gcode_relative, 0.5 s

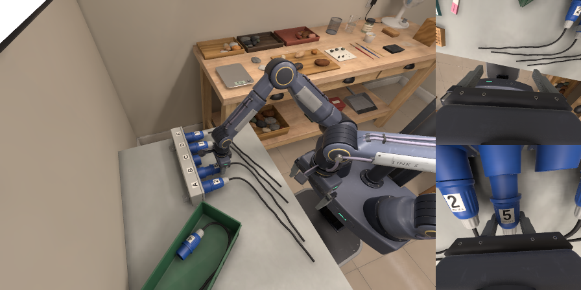R 489 -379 47, 0 0 -100, -13 -99 0, 45. L 375 -43 315, 0 0 -100, 0 -100 0, 110. Camera 765 100 906, -30 -55 -78, -89 45 2

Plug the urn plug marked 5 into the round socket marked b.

T1 G91 G1 X27.9 Y-2.8 Z2.3 A0.0 B0.0 C0.0 S31.9
T2 G91 G1 X-1.0 Y0.0 Z0.2
